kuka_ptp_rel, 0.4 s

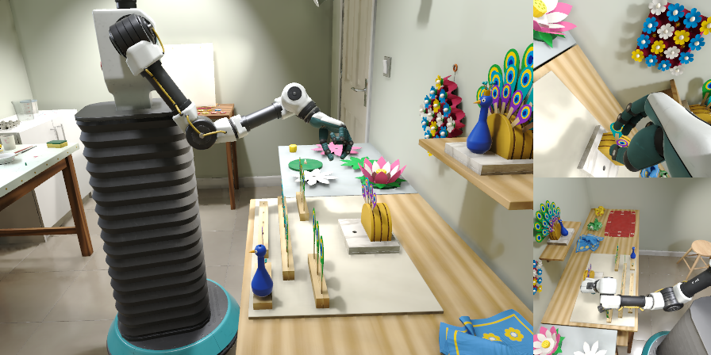R joints 25 3 84 -28 -69 5, 570 -349 975, 1 -43 -90, 97 -21 11, 20, tips 15 30 125, 24 64 126, 6 64 125, -10 41 65, -21 39 59. Torso joints 445. Base. Camera 128 -1397 1332, 19 92 -35, 97 -22 -4

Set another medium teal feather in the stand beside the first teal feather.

PTP_REL {A1 -14.88, A2 4.98, A3 24.82, A4 13.56, A5 -9.80, A6 3.02}
GRIP(19.8)
SET_ring({ring_x 0.0, ring_y -1.0, ring_z 0.6})
